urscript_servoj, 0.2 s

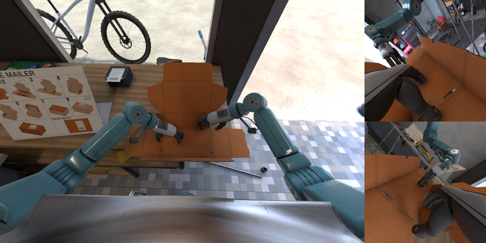R joints 26 21 -23 90 67 -80 -71, 443 -118 43, 9 14 -99, -2 99 14, 56, tips 15 11 124, 21 82 125, 5 83 126. L joints 26 23 -39 97 59 -75 -52, 389 69 17, 1 -1 -100, -1 100 -1, 77, tips 15 1 125, 21 -91 126, 4 -93 125. Torso joints 351. Base. Head 1 57. Camera 122 1 593, 54 1 -84, 2 -100 0
servoj([0.4590, 0.3670, -0.4006, 1.5650, 1.1756, -1.3978, -1.2351]) # right
rq_move(106) # right
set_thumb([0.015, 0.011, 0.124]) # right
set_index([0.021, 0.082, 0.125]) # right
set_middle([0.005, 0.083, 0.126]) # right
servoj([0.4590, 0.3946, -0.6800, 1.6926, 1.0355, -1.3032, -0.9145]) # left
rq_move(49) # left
set_thumb([0.015, 0.001, 0.125]) # left
set_index([0.021, -0.091, 0.126]) # left
set_middle([0.004, -0.093, 0.125]) # left
set_torso([0.351])
set_base([0.000, 0.000, 0.0000])
set_head([0.0246, 1.0011])

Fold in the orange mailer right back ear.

servoj([0.4881, 0.3363, -0.4170, 1.5047, 1.1609, -1.3769, -1.2574]) # right
set_index([0.021, 0.083, 0.125]) # right
servoj([0.4546, 0.3931, -0.6852, 1.6699, 1.0304, -1.2978, -0.9256]) # left
rq_move(89) # left
set_thumb([0.016, -0.008, 0.125]) # left
set_index([0.021, -0.087, 0.126]) # left
set_middle([0.004, -0.091, 0.126]) # left
set_base([0.000, 0.000, 0.0001])
